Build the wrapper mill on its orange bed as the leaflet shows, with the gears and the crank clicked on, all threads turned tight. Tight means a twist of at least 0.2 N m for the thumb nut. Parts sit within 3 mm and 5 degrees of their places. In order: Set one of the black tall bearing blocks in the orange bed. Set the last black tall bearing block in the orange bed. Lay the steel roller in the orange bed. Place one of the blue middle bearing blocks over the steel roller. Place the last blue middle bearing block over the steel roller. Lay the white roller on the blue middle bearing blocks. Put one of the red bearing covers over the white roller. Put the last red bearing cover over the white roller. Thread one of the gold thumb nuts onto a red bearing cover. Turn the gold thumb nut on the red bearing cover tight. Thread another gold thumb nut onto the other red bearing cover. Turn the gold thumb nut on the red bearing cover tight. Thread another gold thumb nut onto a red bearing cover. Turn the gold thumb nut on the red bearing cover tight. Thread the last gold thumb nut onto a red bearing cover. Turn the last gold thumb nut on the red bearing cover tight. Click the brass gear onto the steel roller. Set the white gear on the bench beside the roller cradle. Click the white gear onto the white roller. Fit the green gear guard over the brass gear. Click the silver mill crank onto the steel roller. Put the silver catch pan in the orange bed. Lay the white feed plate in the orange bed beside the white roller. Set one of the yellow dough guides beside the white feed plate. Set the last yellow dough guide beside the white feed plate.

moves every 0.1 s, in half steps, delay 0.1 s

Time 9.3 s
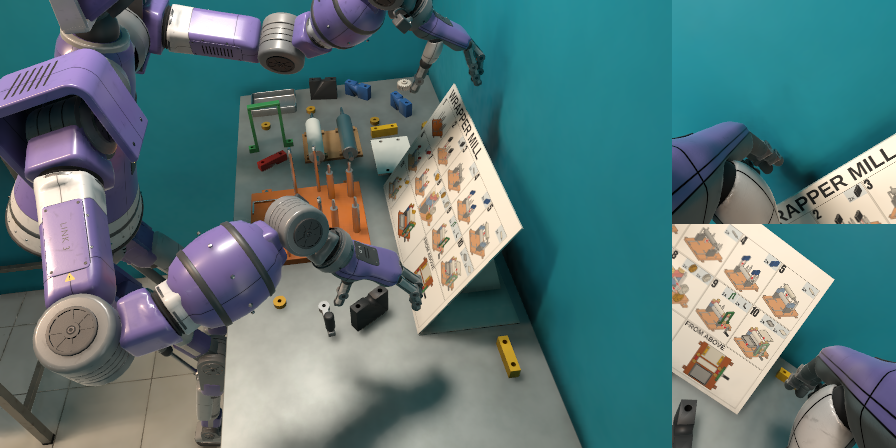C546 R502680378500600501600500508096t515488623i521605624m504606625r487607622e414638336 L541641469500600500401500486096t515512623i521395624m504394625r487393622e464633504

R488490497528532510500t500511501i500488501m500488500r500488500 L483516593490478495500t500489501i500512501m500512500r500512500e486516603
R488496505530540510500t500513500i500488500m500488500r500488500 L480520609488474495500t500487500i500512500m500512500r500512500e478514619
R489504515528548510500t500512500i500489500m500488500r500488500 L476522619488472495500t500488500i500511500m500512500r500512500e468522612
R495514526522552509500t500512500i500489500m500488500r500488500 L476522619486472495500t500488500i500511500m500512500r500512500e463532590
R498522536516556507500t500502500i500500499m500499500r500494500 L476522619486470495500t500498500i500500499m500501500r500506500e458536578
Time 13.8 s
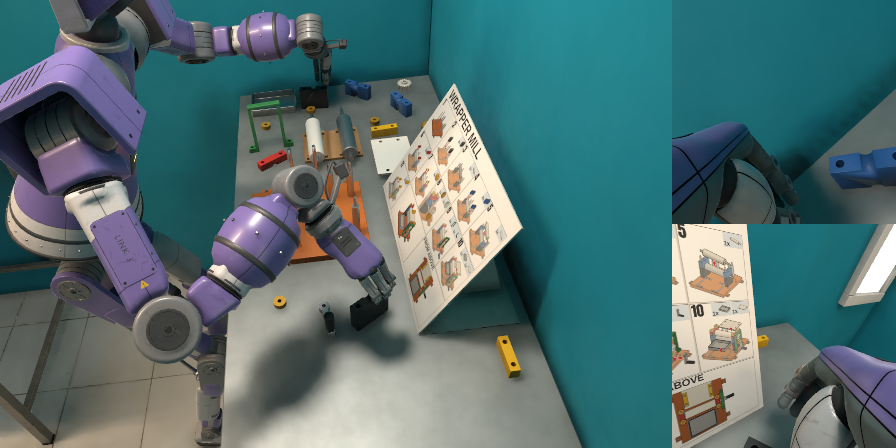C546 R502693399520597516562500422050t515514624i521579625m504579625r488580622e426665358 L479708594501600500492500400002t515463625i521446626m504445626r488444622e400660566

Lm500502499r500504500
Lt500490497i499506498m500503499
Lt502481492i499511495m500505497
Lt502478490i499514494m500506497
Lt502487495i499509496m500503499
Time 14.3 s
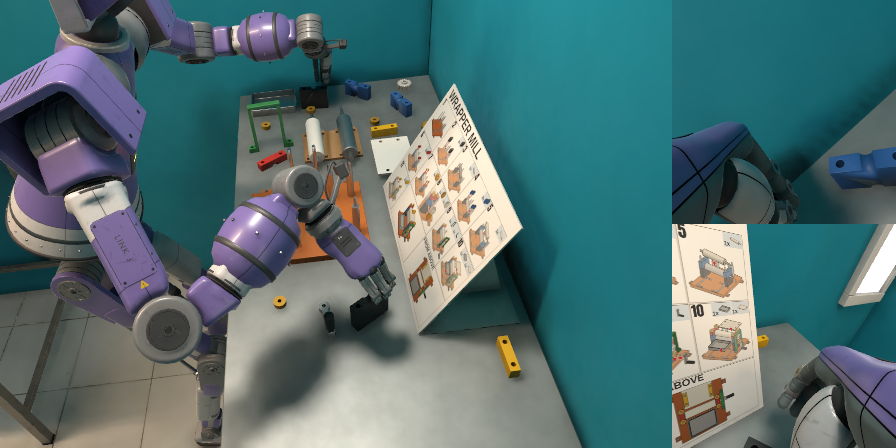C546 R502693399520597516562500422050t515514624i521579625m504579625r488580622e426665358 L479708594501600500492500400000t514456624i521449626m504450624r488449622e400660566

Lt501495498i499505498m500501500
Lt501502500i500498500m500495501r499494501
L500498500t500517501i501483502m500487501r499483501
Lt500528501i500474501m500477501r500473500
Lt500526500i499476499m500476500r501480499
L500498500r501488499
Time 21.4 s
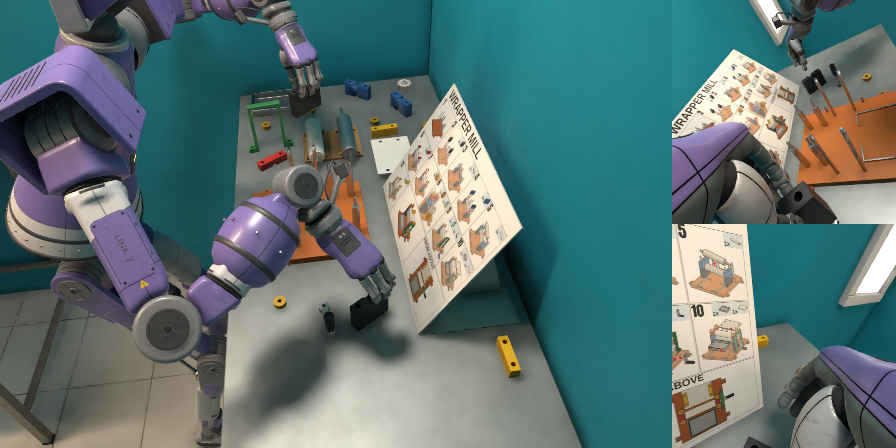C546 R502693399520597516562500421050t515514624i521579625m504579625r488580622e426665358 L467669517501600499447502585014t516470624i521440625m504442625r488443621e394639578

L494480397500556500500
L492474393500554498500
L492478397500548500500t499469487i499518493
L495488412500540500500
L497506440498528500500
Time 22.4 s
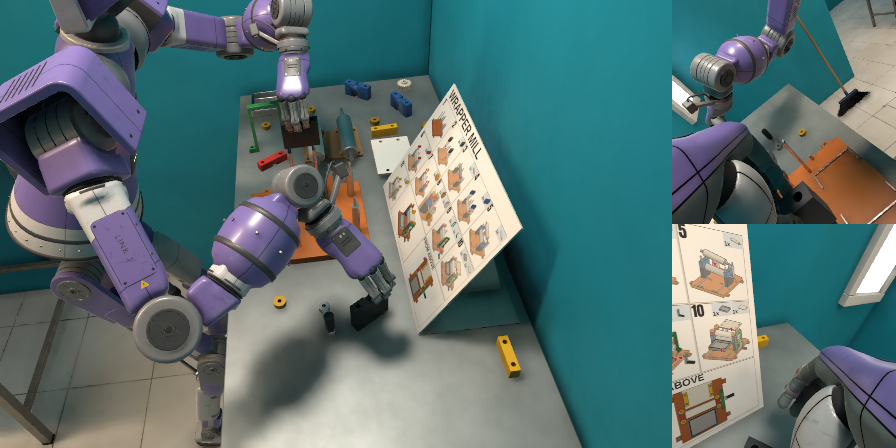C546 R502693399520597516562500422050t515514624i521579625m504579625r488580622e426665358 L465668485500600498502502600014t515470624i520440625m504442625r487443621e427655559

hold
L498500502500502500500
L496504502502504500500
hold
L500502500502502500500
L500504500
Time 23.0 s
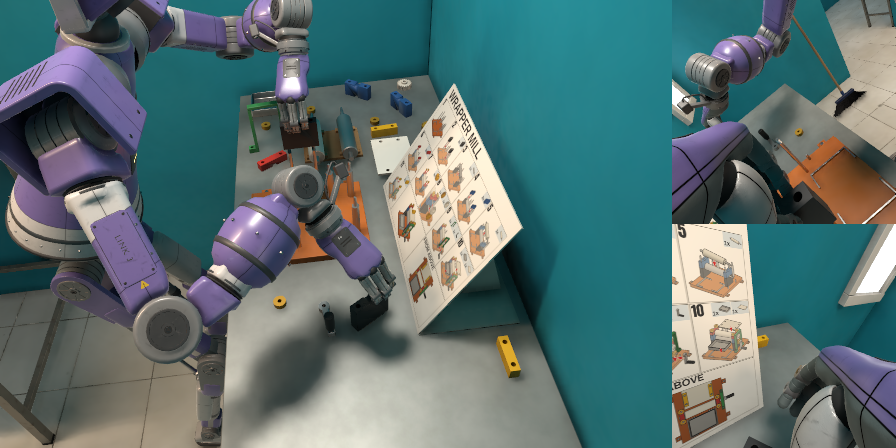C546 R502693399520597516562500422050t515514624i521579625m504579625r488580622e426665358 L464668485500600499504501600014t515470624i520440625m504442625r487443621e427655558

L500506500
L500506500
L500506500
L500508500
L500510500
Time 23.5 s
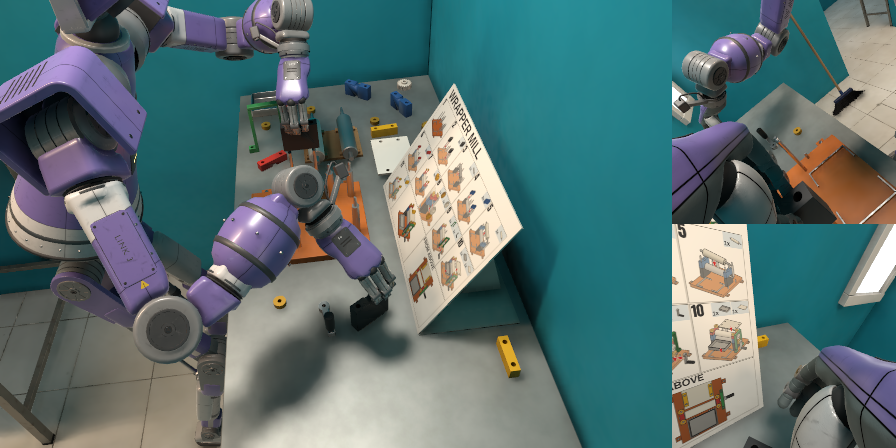C546 R502693399520597516562500422050t515514624i521579625m504579625r488580622e426665358 L464670485500600500504500600014t515470624i520440625m504442625r487443621e426656558

L500512500
L500512500
L500510500
L500510500t498469487
L500512500
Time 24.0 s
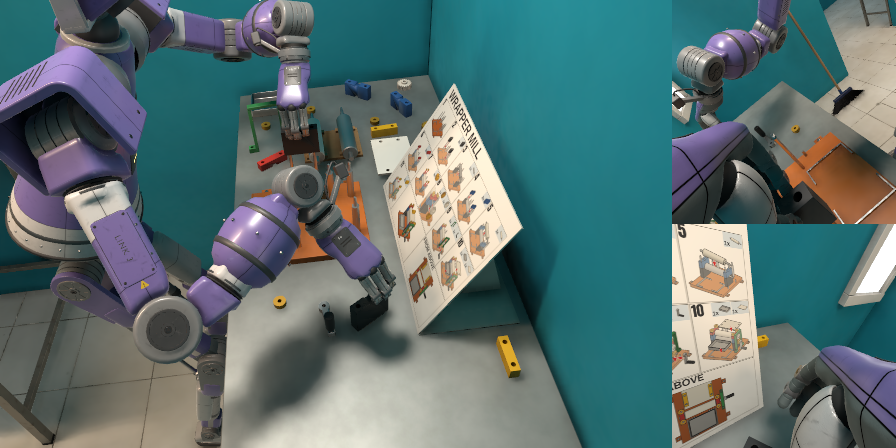C546 R502693399520597516562500422050t515514624i521579625m504579625r488580622e426665358 L464673485500600500504500600014t515470624i520440625m504442625r487443621e425657558

L500514502
L502500500500500500500
L500500500
hold
hold
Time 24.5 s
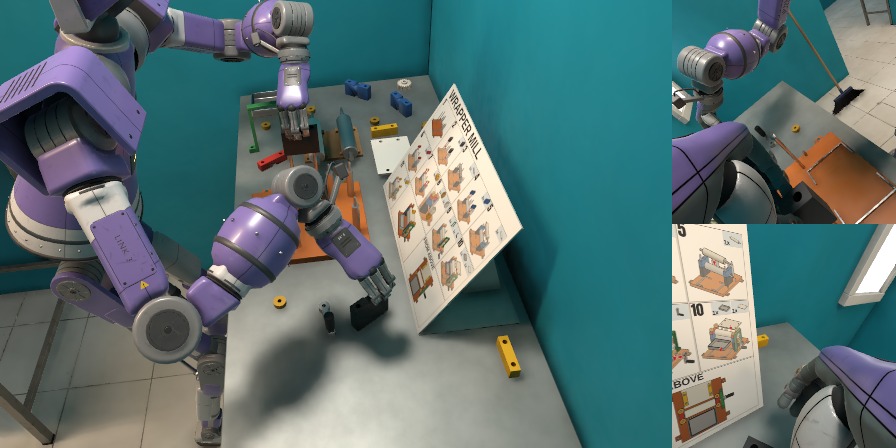C546 R502693399520597516562500422050t515514624i521579625m504579625r488580622e426665358 L464673485500600499504501600014t515470624i520440625m504441625r487443621e425657559

hold
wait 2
L500500502500500502500
L500496502
L500498502
L500504502
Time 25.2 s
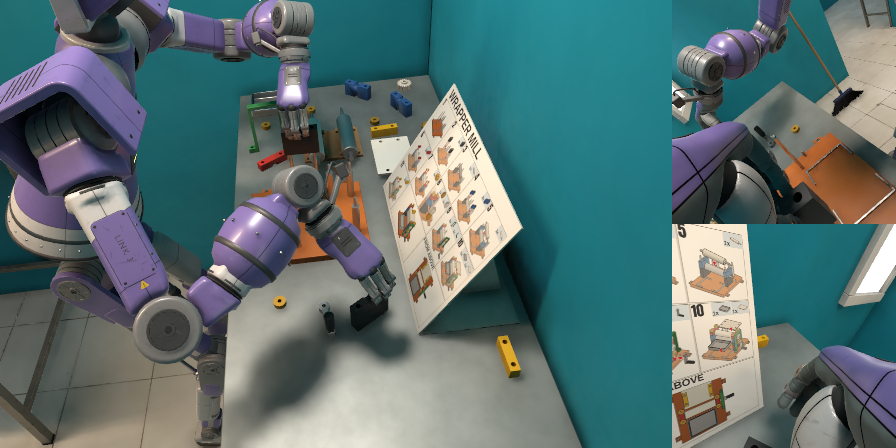C546 R502693399520597516562500422050t515514624i521579625m504579625r488580622e426665358 L464673485499600499504501600014t515470624i520440625m504441625r487443621e425657559

L500508500
L500508500
L500508500
L498508500
L498506500
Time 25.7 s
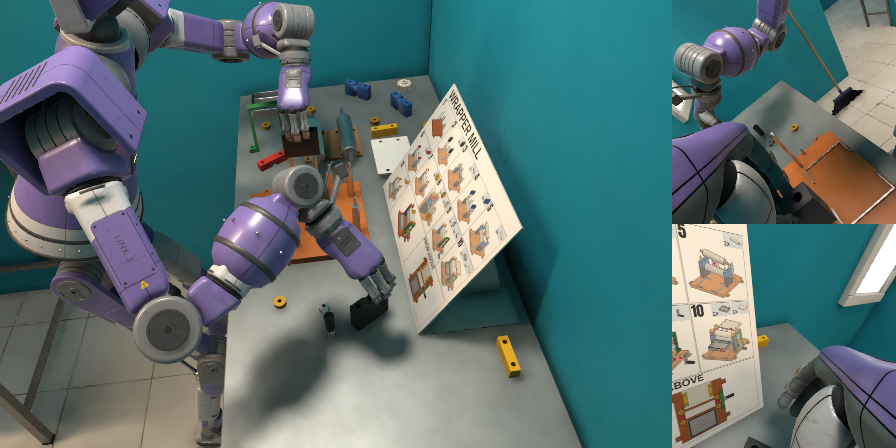C546 R502693399520597516562500422050t515514624i521579625m504579625r488580622e426665358 L464675485500600499504501600014t515470624i520440625m504441625r487443621e424657559

hold
hold
L500520500
L500544500
L500564500
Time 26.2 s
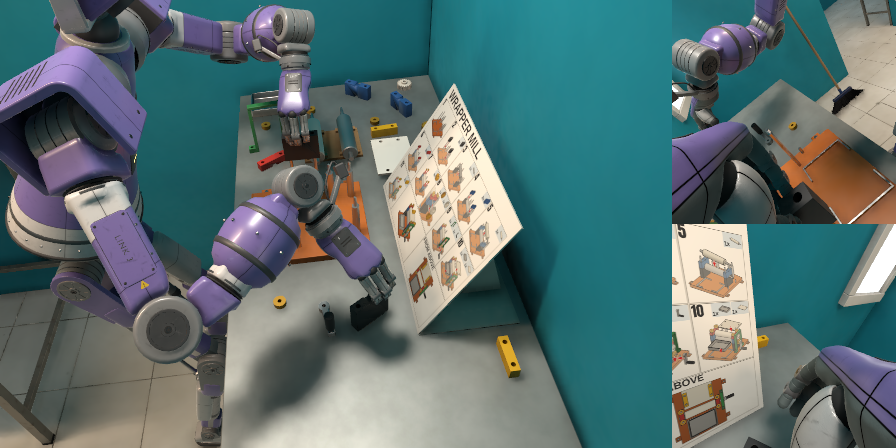C546 R502693399520597516562500422050t515514624i521579625m504579625r488580622e426665358 L464678485499600499504501600014t515470624i520440625m504441625r487443621e423658559

L500574502
L500580502
L498580502
L500566500
L500548500
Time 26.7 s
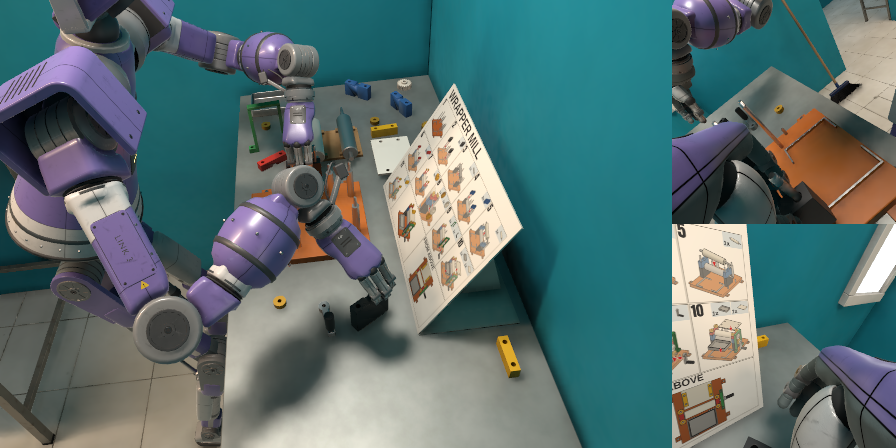C546 R502693399520597516562500422050t515514624i521579625m504579625r488580622e426665358 L464697485499600499504501600014t515470624i520440625m504441625r487443621e416664558

L500532502
L500518502
L500510502
hold
hold
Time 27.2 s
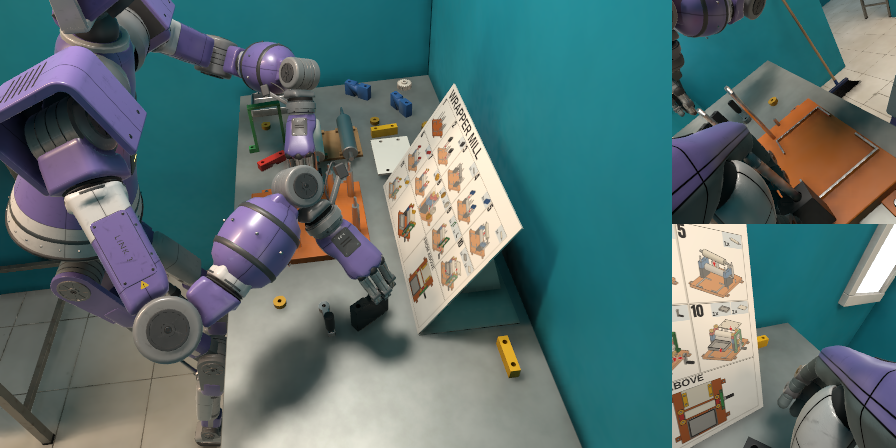C546 R502693399520597516562500422050t515514624i521579625m504579625r488580622e426665358 L464703485500600499504501600014t515470624i520440625m504441625r487443621e414666557

R500518500t500505500i500495500m500495500r500495500 Lt499484495i500510497m500506498r500502499
R500534498 L500500502t500501500i500501500m500501500r500501500
R500546498t500505500i500495500m500495500r500495500 Li500499500m500499500r500499500
R500546498t500504500i500495500m500495500r500495500 Lt500501500i500499500m500498500r500498500
R500544500t500504500i500495500m500495500r500495500 L500500502t499501500i500498500m500498500r500497500
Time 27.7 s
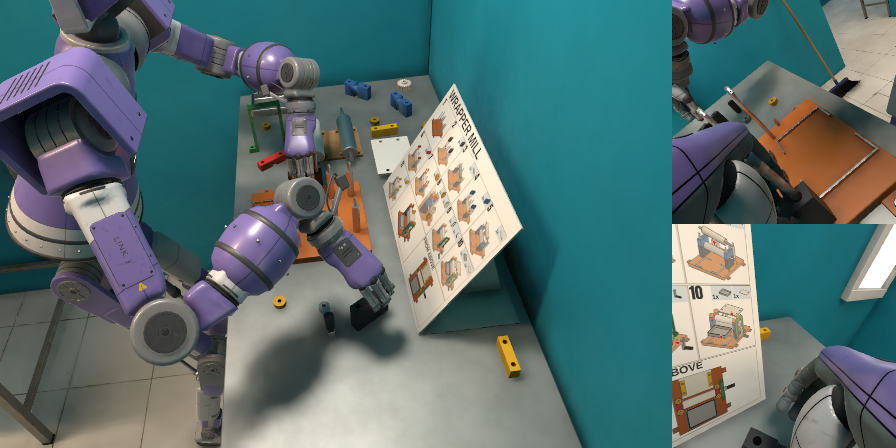C546 R502700399520597516562500422039t515519624i521574625m504574625r488575622e424667358 L464703485500600499504501600018t515472624i520438626m504440626r487442621e414666557

R500538500t500504500i500495500m500495500r500495500 L500496500t499502500i500498500m500497500r500497500
R500526502t500504500i500495500m500495500r500495500 L500480500t500507500i500492499m500489499r500489500
R500516500t500504500i500495500m500495500r500495500 L500462500t500506500i501491499m500490499r500489500
Rt499505500i500495500m500495500r500495500 L502434500i501494500m500494500
Rt499505500i500495500m500495500r500495500 L502412500t500501500
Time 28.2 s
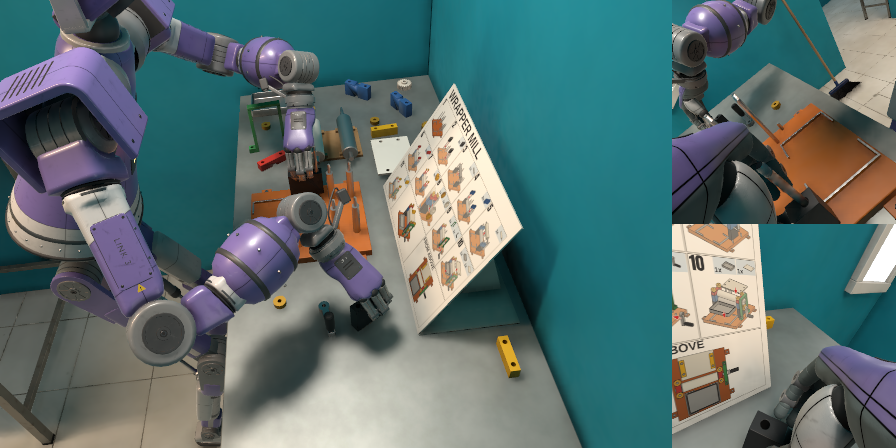C546 R502708399520597516562500422025t516525625i521566625m504566625r488566622e422669359 L464698485500600499504501600033t515478624i520429625m504429625r487430621e415665558

R500500500t500505500i500495500m500495500r500495500 L502400502
Rt500505500i500495500m500495500r500495500 L499406510500498500500
Rt500500499i500495500m500497500r500495500 L500436538500494500500
Rt501509498i500497499m500498499r500495500 L502470572500490502500
Rt502523492i499491496m500496497r500497499 L503500596500488502500
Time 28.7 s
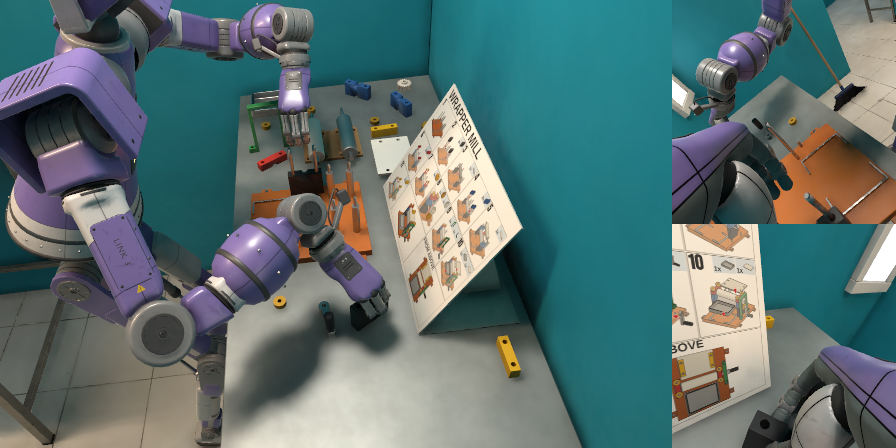C546 R502708399520597516562500422017t515527625i521560626m504560626r488559622e422669359 L464677491500600500501500600034t515478624i521429625m504429625r487428621e420657561

Rt504534486i499485493m500493496r500496498 L503514600502488502500
Rt503534485i499482492m500491496r501495498 L501516588502488500500
Ri500481492 L501512564502492500500
Ri500480492 L502506532
Rt502532486 L501502512
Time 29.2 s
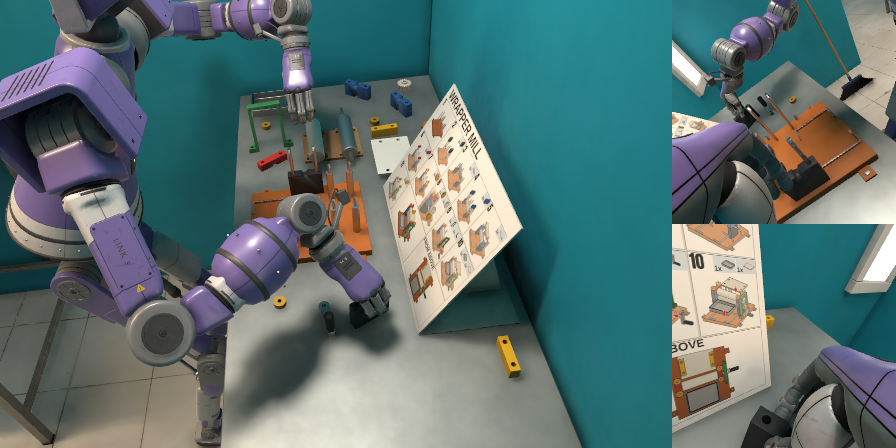C546 R502708399520597516562500422014t517532624i522561625m503560625r488558622e422669359 L465680512499600500492500600034t515478624i521429625m504429625r487429621e406648572

Rt501532486m501491496
hold
R500496500
R500480500
R498462502500496500500e511484489
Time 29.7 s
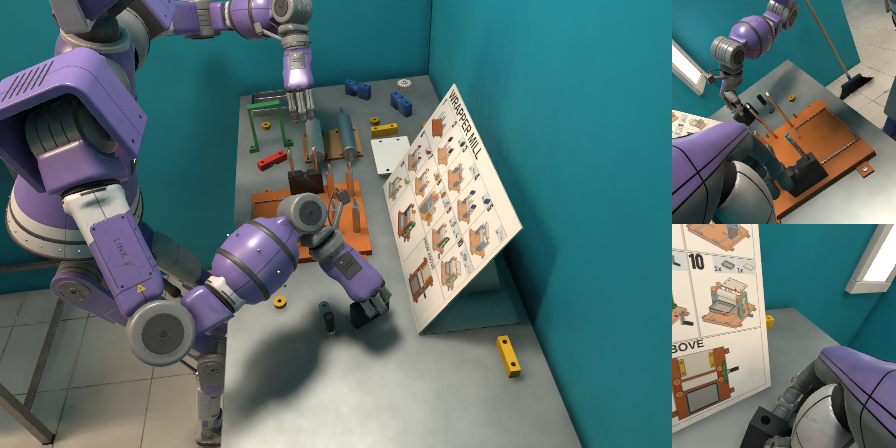C546 R502707399520597516562500422014t517531624i523561625m504560625r488558622e422669359 L465680512499600501492499600034t515478624i521429625m504429625r487429621e405648573

R491454510500482500500
R485452519500466500500
R481458527500450500500
R476462533500440498500
R474466535502436498500
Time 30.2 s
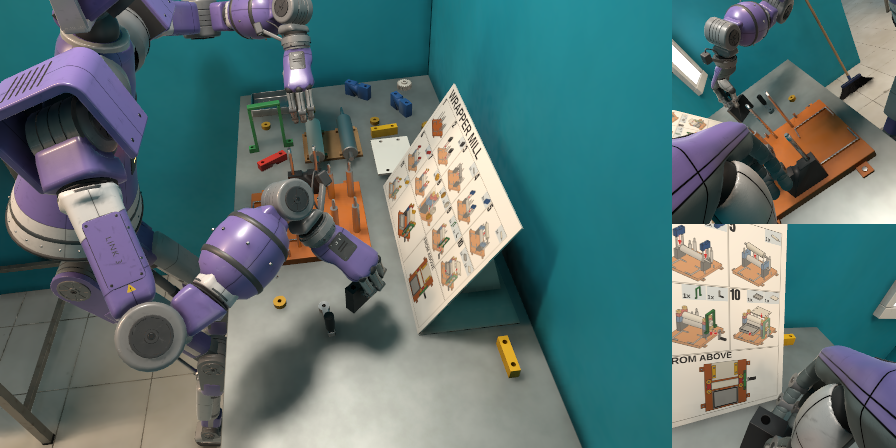C546 R499696404515597521581500442014t517531624i523561625m504560625r488558622e422663353 L465680512499600501492499600034t515478624i521429625m504429625r487429621e405648573

R474468535502436500500
R474468535500438500500e492444462
R474468537500438498500e496444466
R474468537502436498500t500532486r500494497
R474468537502436500500
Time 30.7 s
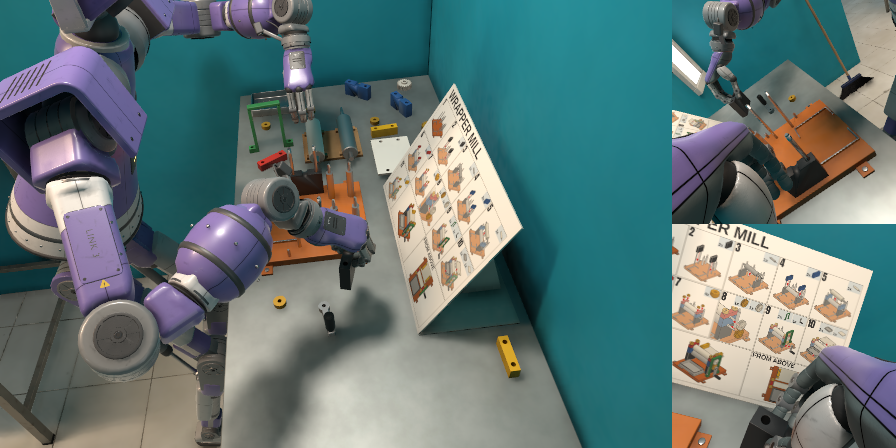C546 R490687414501596526600499500014t517531624i523561625m504560625r488558622e419647341 L465680512499600501492499600034t515478624i521429625m504429625r487429621e405648573

R476466537502436500500
R476466537502436500500
R476466537502436500500
R476466537502436500500
R476468537502438498500
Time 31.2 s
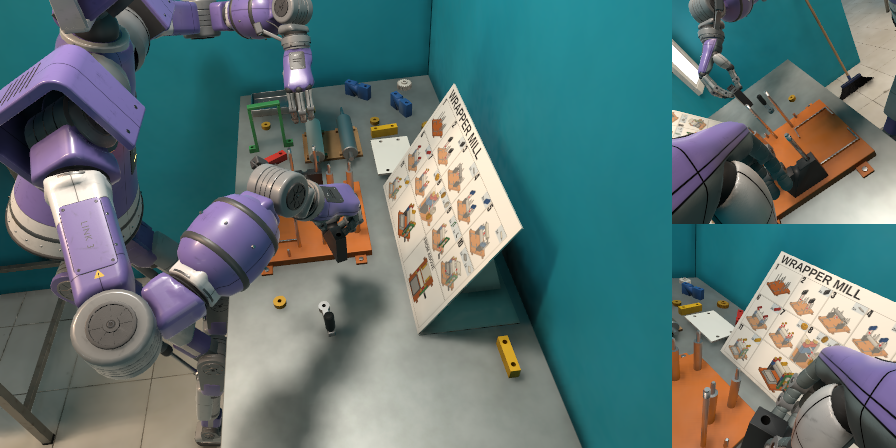C546 R484680423488596524587498550014t516531624i523561625m504560625r487558621e422642340 L465680512499600501492499600034t515478624i521429625m504429625r487429621e405648573

R474468539500436498500
R474468539500436500500
R474468541500436500500
R474468539500436500500t499532486i497480491r501495498
R474468539500436498500
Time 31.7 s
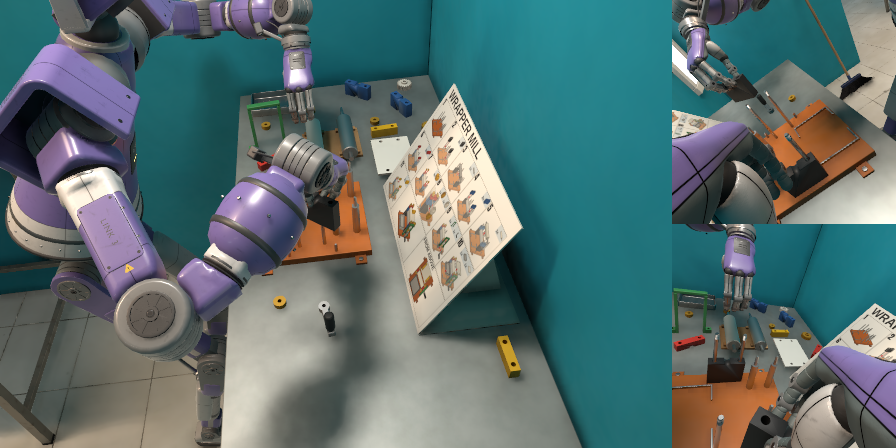C546 R477671432478596514546498589014t516531624i522561625m504560625r487558621e432645346 L465680512499600501492499600034t515478624i521429625m504429625r487429621e405648573

R474466539502436498500
R474470539500440500500
R474474535500444500500
R478486531500452500500
R487508519500468500500
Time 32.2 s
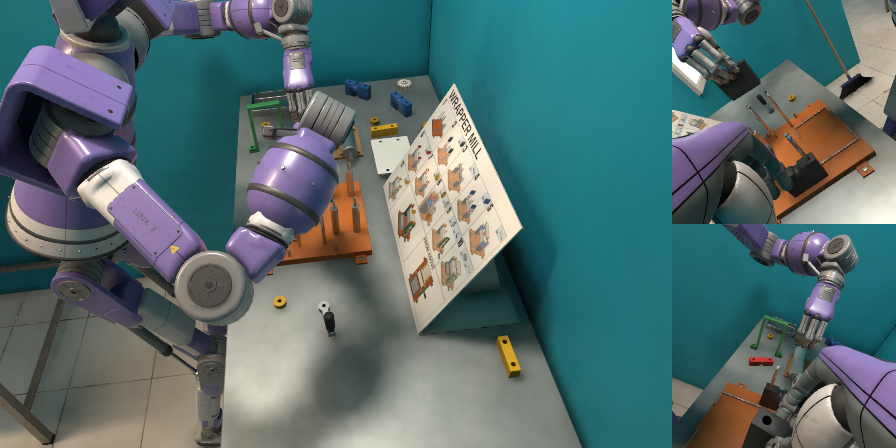C546 R470664441474597501493497600014t515531624i519561625m504560625r488558621e448647360 L465680512499600501492499600034t515478624i521429625m504429625r487429621e405648573

R493524510500484500500
R498520502
R498510500
hold
R500500500t499531487i501480492
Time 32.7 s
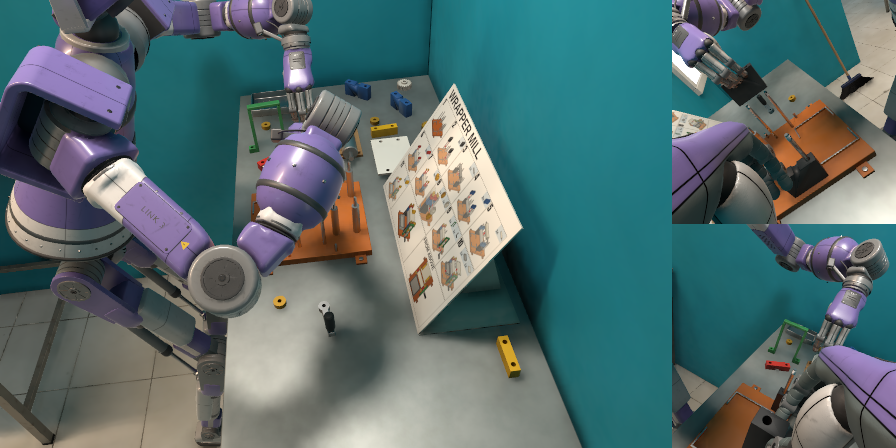C546 R468668443474597499482497598014t515531624i519561625m504560625r488558621e450649365 L465680512499600501492499600034t515478624i521429625m504429625r487429621e405648573

hold
R500500500500498500500
R500504500500496500500
R500506500
R502508500
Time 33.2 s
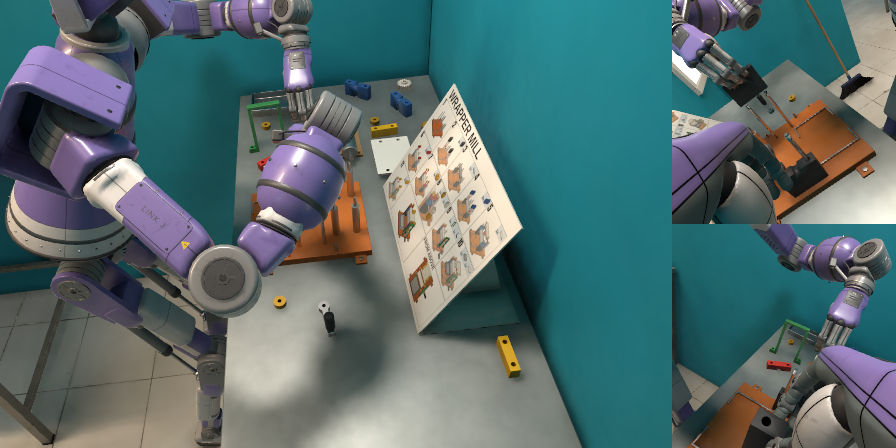C546 R468668443474597498481497598014t515531624i521560625m504560625r488558622e450649365 L465680512499600501492499600034t515478624i521429625m504429625r487429621e405648573

R502506500
R500506500
R500506500
R500508500
R500508500
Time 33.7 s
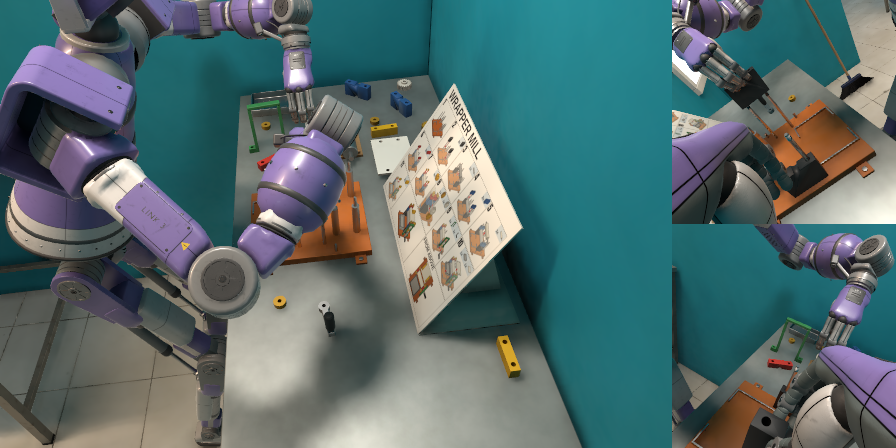C546 R469670443474597498481497598014t515531624i521560625m504560625r488558621e450650365 L465680512499600501492499600034t515478624i521429625m504429625r487429621e405648573

R500510500
R500510500
R500512500
R500512500
R500512500
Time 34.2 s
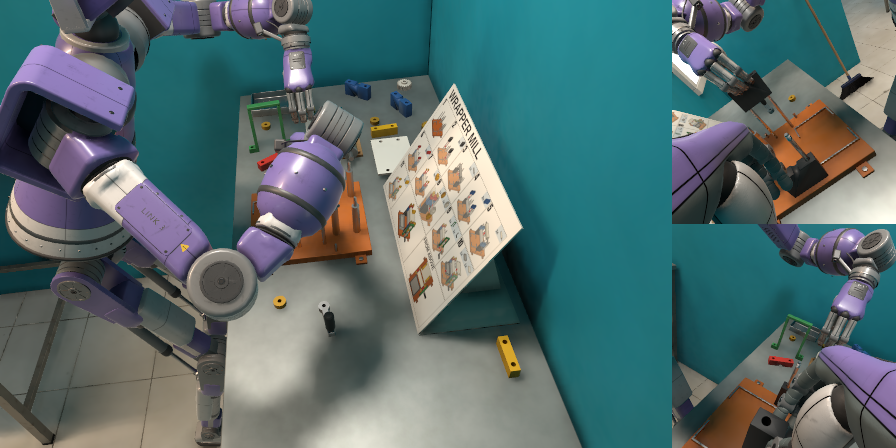C546 R469673443474597498481497598014t515531624i521560625m504560625r488558621e449651365 L465680512499600501492499600034t515478624i521429625m504429625r487429621e405648573

R500512500
R502514500
hold
hold
hold
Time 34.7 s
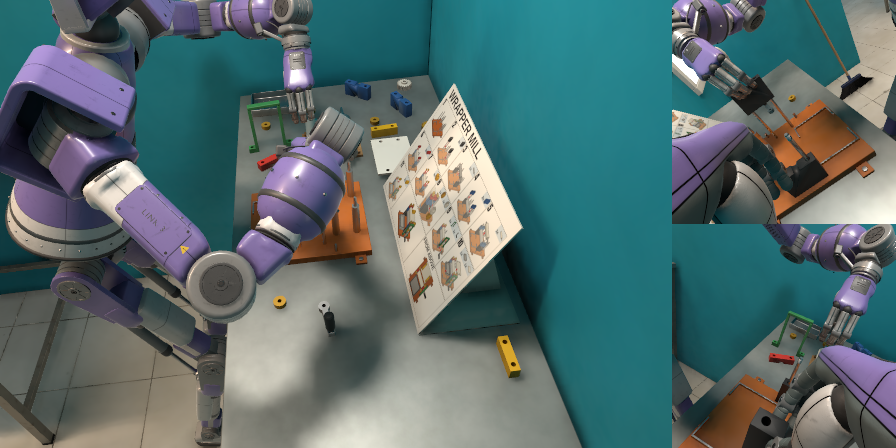C546 R469675443474597498481497598014t515531624i521560625m504559625r488558621e448652365 L465680512499600501492499600034t515478624i521429625m504429625r487429621e405648573

hold
hold
R500520500
R500544500
R498566500
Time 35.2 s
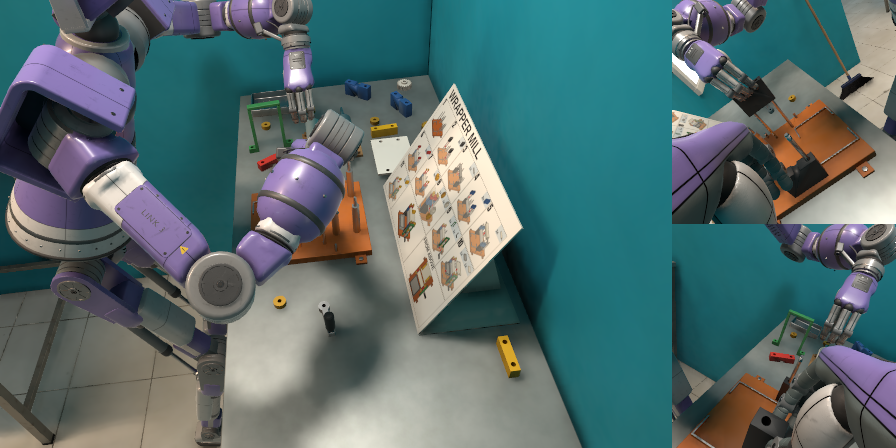C546 R469678443474597498481497598014t515531624i521560625m504559625r488558621e448653365 L465680512499600501492499600034t515478624i521429625m504429625r487429621e405648573

R500576500
R500580500
R500576500
R500564500
R500550500
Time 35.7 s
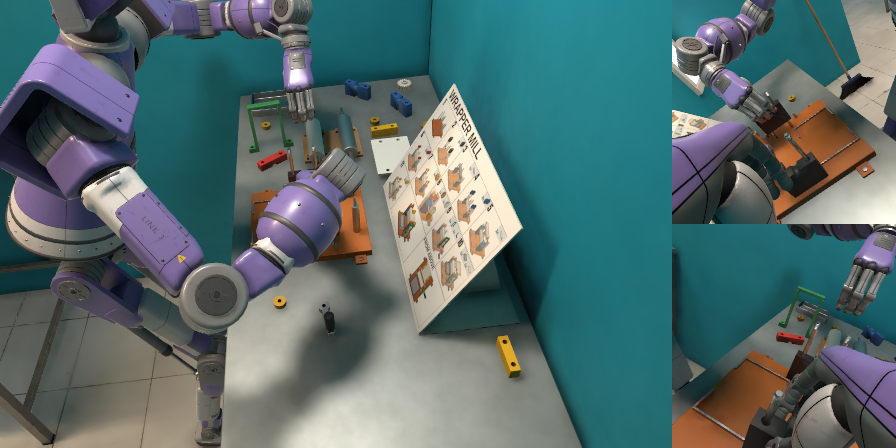C546 R469697443474596498481497598014t515531624i521560625m504559625r488558621e443660365 L465680512499600501492499600034t515478624i521429625m504429625r487429621e405648573

R500530500
R500520500
R500510500
hold
R500500500t498532486m501492497
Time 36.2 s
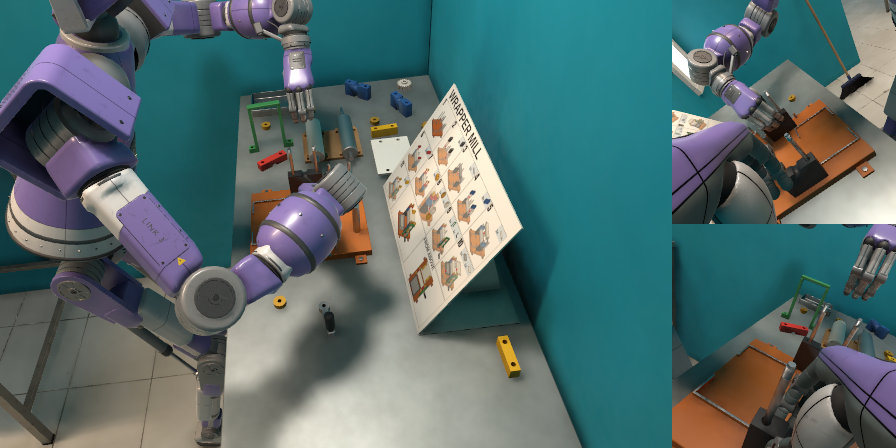C546 R469704443474597498481497598014t515531624i521560625m504560625r488558621e441662366 L465680512499600501492499600034t515478624i521429625m504429625r487429621e405648573

hold
Rt498524491i499485494m501494498r500496499 L500496498500498500500t500503500i500497500m500497500r500497500
Rt499508498i500495498m500498499r500499499 L505476486500490506500t500508500i500492500m500491500r500491500
R500498500t500499500i500501500m499500500r500501500 L511450473497480512500t500513500i500487500m500486500r500486500
Rt500499500i500501500m499501500r500501500 L518424459497470518500t501514500i500486500m500486500r500486500
Rt500499500i500502500m500502500r500502500 L521406449497464522500
R500498498t500498500i500502500m500503500r500503500 L523404449499460524500
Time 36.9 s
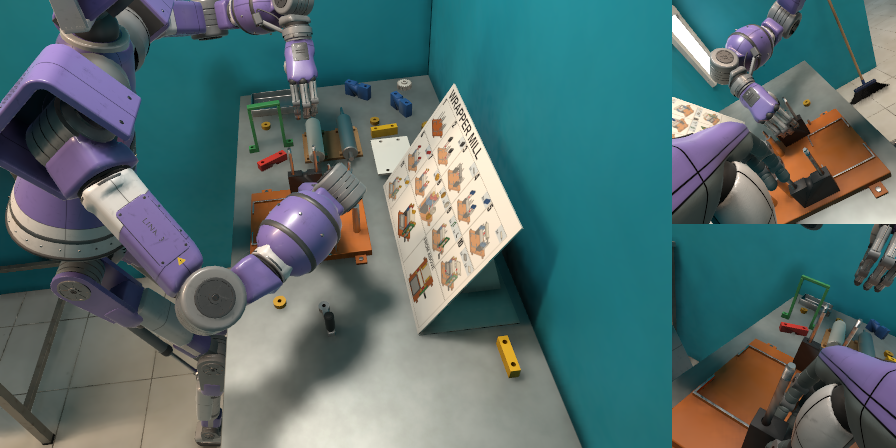C546 R469703443474597498481497598018t515529624i521562625m504561625r488559622e441662366 L467671507492600499479499598060t515490624i521416626m504415626r487415621e412648571

R500496498t500495500i500505500m500506500r500507500 L522416455499458522500t500502500
R500482500t500493500i500508500m500509500r500511500 L526432465499454518500
R500462500t500495500 L525452475501452516500
R500434500t500498500e519474491 L527474487503450512500
R500414500e523466489 L526492497505450510500
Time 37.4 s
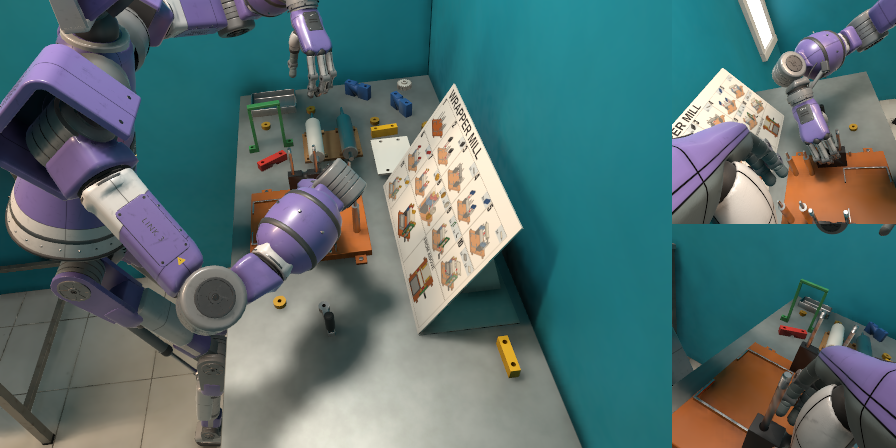C546 R469699443474597498481497598033t515522625i521570625m504570625r487570622e442661366 L472650497476597492444493583069t515496624i521411625m504412625r487411621e428643565

R500402498 L528514510510446507500
R501406490500500498500 L529534520512444505500
R506434462501504490500 L528556530514444501500
R512468433501508482500 L530570538516444499500
R513498409501512474500 L528580546516446495500
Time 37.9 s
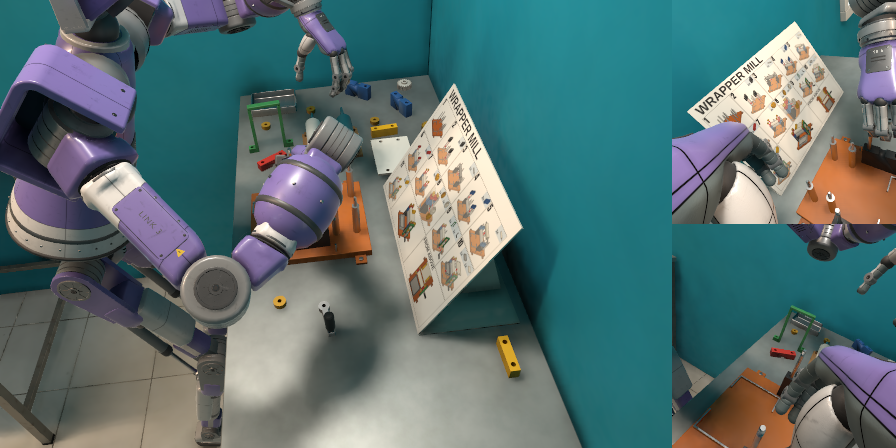C546 R470677438479598499483498598034t515522625i521571625m504571625r487572622e443651358 L481658501476596488411482541069t515496624i521411625m504411625r487411621e426642567

R513512405500510472500 L525580549515450491500
R512516419499508476500 L523582555513456485500
R511512441499506482500 L519582561513464481500
R506506468501504490500 L516584567511472477500
R503502488 L514582571511476473500
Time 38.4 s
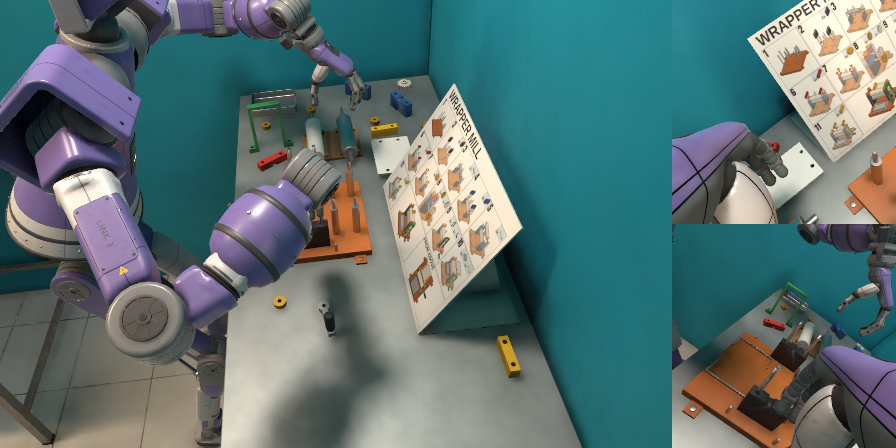C546 R473679419499600500490500599034t515522625i521571625m504571625r487572622e429644344 L487677513489599492401489503069t515495624i521411625m504411625r487411621e416646570

L512584575512482469500
L508578573510490468500
L503566564508496472500
L501550548507498476500
L501526526505500486500
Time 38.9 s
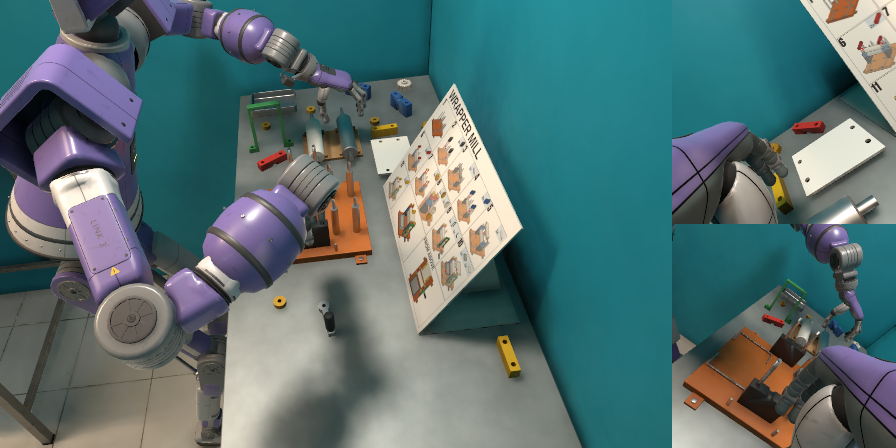C546 R474679418500600500490500600034t515522625i521571625m504571625r487572622e428643343 L490697532515599500402515490069t515495624i521411625m504411625r487411621e399646575

L500510508
hold
L500502500
L500504500t500496500i500503500m500503500r500503500
L502518500t500494500i500505500m500505500r500506500
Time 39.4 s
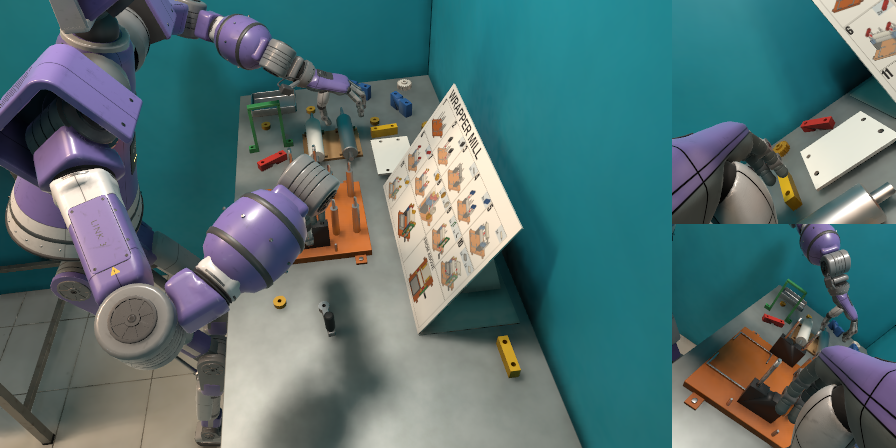C546 R474679417500600500490500600034t515522625i521571625m504571625r487572622e428643343 L491700535521598502403521490069t515495624i521411625m504411625r487411621e396646575

L502534500t500494500m500505500
L502546500t500495500i500505500m500505500r500505500
L500550502t500495500i500505500m500505500r500505500
L500544500t500496500i500505500m500505500r500505500e501520490
L500538500t500496500i500505500m500505500r500505500e501516490
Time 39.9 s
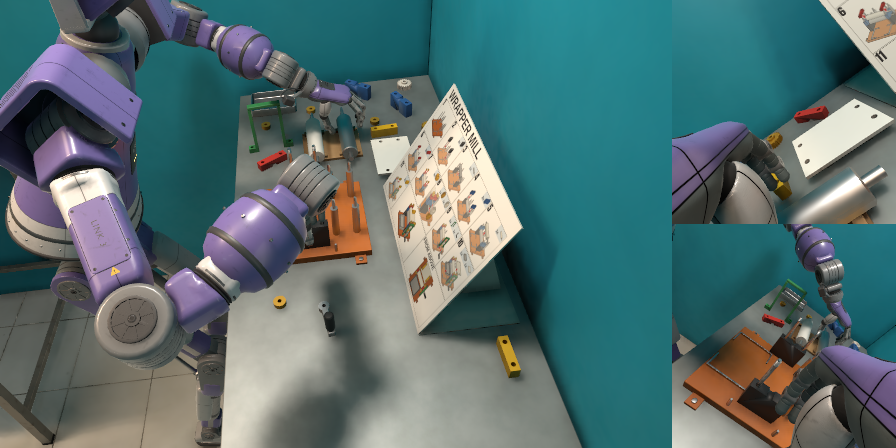C546 R474679418500600500490500600034t515522625i521571625m504571625r487572622e428643343 L491709535521598502403521490054t515488624i521419625m504419626r487419621e395651573

L502528500t500496500i500505500m500505500r500505500e500512492
L500518500t500496500i500505500m500505500r500505500
Lt500496500i500505500m500505500r500505500
L500502500t500496500i500505500m500506500r500505500
Lt500496500i500502500m500501500r500499500
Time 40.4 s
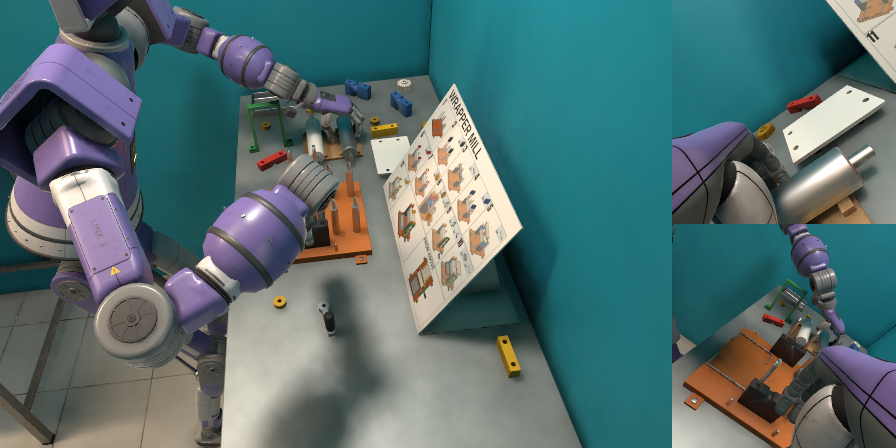C546 R474680418500600500490500600034t515522625i521571625m504571625r487572622e428643343 L491715535521598502403521490041t515482624i521426625m504426626r487426621e395654571

Lt499500500i500499500m500499500
Lt501486497i500508498m500505498r501501500
Lt502472492i500517496m501510497r501503500
Lt504462486i499523493m501513496r500505499
Lr500505499
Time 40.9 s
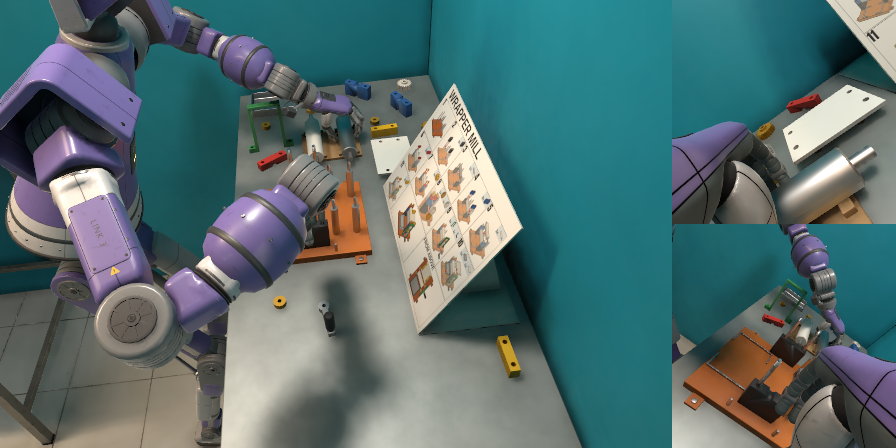C546 R474680418500600500490500600034t515522625i521571625m504571625r487572622e428643343 L491715535520598502403521490034t515478624i521429625m504428625r488428621e395654571

Lt504463486i499523493m500514496r500505499
hold
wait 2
L500480500
L502458498
L510432495500506494500
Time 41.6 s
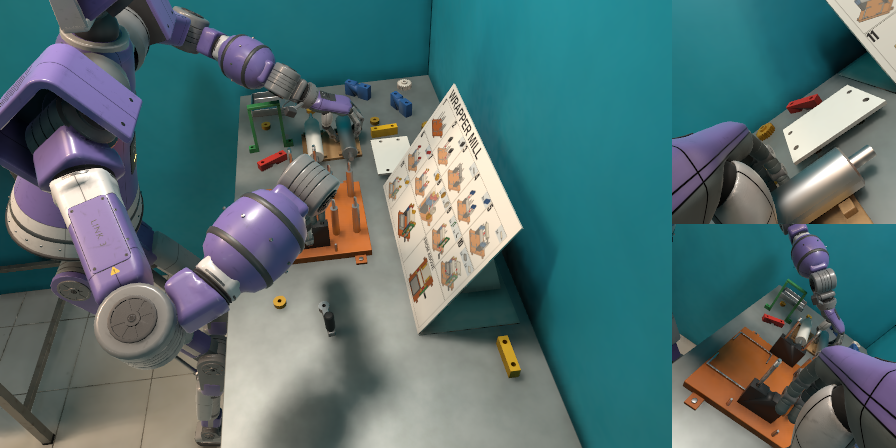C546 R474680418500600500490500600034t515522625i521571625m504571625r487572622e428643343 L491713535520598502403520490033t516478624i521430625m504430626r488430621e396652572

L521418487503512490500
L539406476503524484500
L554406467503534480500t502462485m501512496r500504499
L562406465505542476500
L560410465505542476500
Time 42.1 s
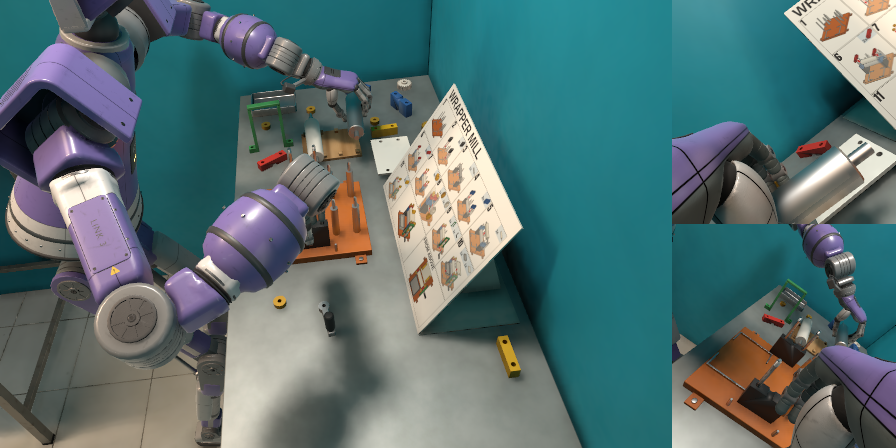C546 R474679418500600500490500600034t515522625i521571625m504571625r487572622e428643343 L499694531531595500405531506033t517478624i521430625m504430626r487430621e399647575

L554412465505542478500
L544420462507544480500
L534426462511546483500
L524432461513548485500
L512442461515548487500t501462485
